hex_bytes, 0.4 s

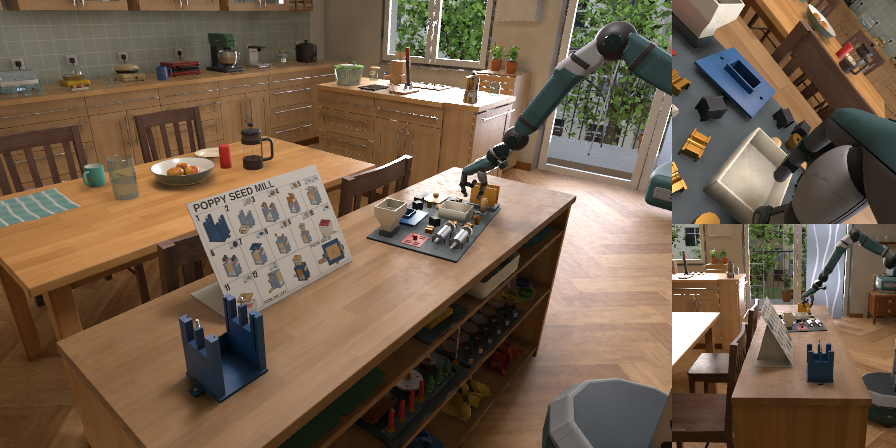R 462 570 1495, 3 100 4, -85 0 53, 17, tips 15 22 125, 16 66 126, 6 43 74. Base. Camera 1474, 0 42 91, 100 -1 0

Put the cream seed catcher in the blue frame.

800800800800800800FFF8008507F28017CB7F280080C801800800800
